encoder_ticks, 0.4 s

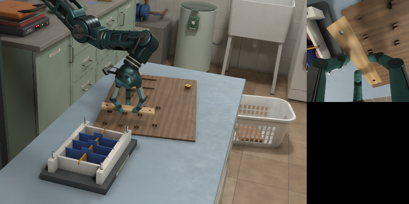R joints 37 50 50 -37 -113 -76, 464 -361 110, 4 1 -100, 88 47 4, 42, tips 0 -28 151, 29 17 152, -23 13 151. Torso joints 751. Base. Camera 371 -1726 800, 12 89 -44, 99 -9 8
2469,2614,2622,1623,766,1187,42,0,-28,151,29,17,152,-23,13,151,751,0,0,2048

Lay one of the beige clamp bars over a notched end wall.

2590,2641,2556,1640,758,1269,28,0,-25,150,17,10,148,-18,11,149,751,0,0,2048
